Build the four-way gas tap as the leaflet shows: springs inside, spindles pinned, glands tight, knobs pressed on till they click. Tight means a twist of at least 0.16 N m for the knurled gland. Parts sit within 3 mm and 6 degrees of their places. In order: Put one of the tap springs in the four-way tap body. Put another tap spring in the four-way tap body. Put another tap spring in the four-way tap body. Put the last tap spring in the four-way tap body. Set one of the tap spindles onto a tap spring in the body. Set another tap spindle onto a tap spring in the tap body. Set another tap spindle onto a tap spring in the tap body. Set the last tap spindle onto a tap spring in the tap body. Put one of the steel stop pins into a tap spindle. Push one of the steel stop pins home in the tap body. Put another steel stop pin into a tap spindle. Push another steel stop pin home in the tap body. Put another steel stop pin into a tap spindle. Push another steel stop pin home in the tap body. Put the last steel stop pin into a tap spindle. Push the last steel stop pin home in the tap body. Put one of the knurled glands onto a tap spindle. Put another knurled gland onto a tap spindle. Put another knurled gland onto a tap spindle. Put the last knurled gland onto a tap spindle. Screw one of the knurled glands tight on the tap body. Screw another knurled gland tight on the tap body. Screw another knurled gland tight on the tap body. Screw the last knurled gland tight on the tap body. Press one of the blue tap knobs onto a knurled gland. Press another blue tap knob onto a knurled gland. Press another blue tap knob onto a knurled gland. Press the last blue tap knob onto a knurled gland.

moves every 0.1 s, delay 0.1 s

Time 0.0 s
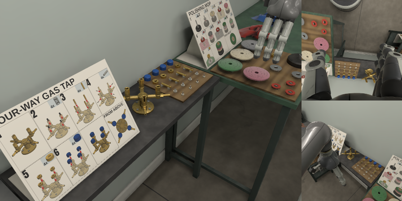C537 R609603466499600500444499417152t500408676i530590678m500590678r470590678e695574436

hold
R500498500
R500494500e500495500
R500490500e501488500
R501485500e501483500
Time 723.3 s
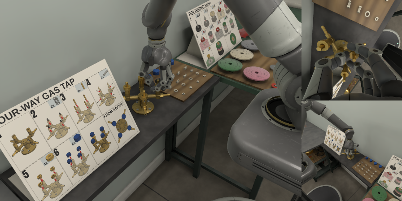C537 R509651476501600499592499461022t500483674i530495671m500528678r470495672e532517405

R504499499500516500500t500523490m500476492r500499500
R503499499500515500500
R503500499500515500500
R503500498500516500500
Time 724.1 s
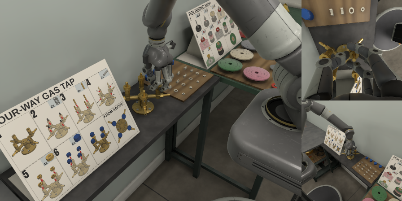C537 R509651477500600499564500424022t500483675i530495671m500528678r470494672e529520402

R504500498500513500500t500522489
R505500498499509500500
R505500499499506500500m500476492
R505500499500505499500
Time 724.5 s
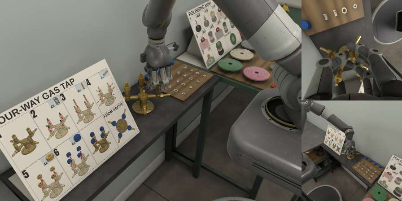C537 R509651476499600499551499414021t500483674i530495671m500528678r470494672e529520402

R506500499500506499500
R506500499500506500500
R506500499500508500500
R506500498500512499500
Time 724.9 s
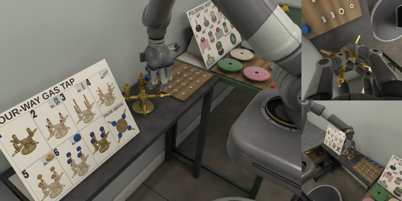C537 R509651477499600499543500410021t500483674i530495671m500527678r470494672e528521401

R506500498500512499500
R506500498500509500500
R507500498499507500500m500476492
R507500498499506499500
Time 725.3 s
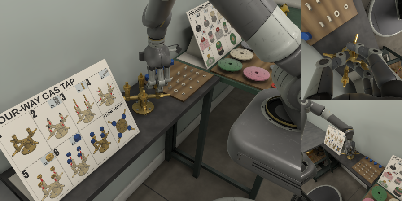C537 R508651477499600500529500404020t500483674i530494671m500527678r470494672e527521401

R507500498500506499500
R507500498500506499500
R507500498500508499500
R507500498500512499500
